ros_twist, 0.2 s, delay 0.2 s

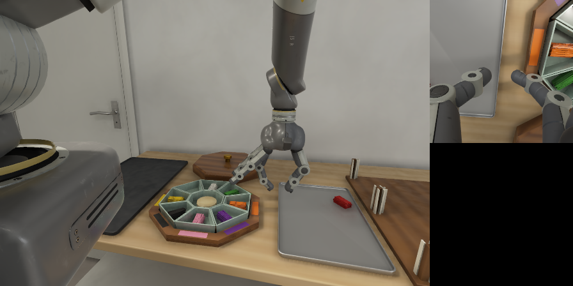R 443 -407 904, -3 1 -100, 22 97 1, 29, tips 0 -27 176, 30 125 157, 0 25 178, -30 125 157. Base. Camera -155 -222 1193, 96 -1 -27, -2 -100 -2

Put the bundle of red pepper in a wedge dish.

twist: {linear: {x: 0.036, y: -0.240, z: -0.009}, angular: {x: 0.02, y: 0.12, z: 0.69}}
gripper: {position: 0.028}
thumb: {thumb_x: 0.000, thumb_y: 0.000, thumb_z: 0.000}
index: {index_x: 0.000, index_y: 0.000, index_z: 0.000}
middle: {middle_x: 0.000, middle_y: 0.000, middle_z: 0.000}
ring: {ring_x: 0.000, ring_y: 0.000, ring_z: 0.000}
cmd_vel: {linear: {x: 0.000, y: 0.000}, angular: {z: 0.00}}
